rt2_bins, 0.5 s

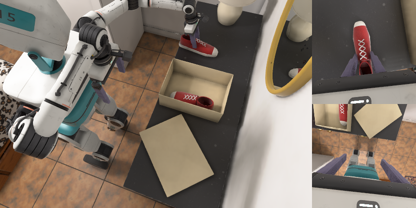R 304 15 410, 0 0 -100, 0 -100 0, 128. L 497 592 59, 26 -1 -97, -6 -100 0, 44. Camera 625 -309 1133, -18 38 -91, 94 35 -5

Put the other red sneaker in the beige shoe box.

0 128 128 128 128 128 128 0 128 128 193 127 129 128 198
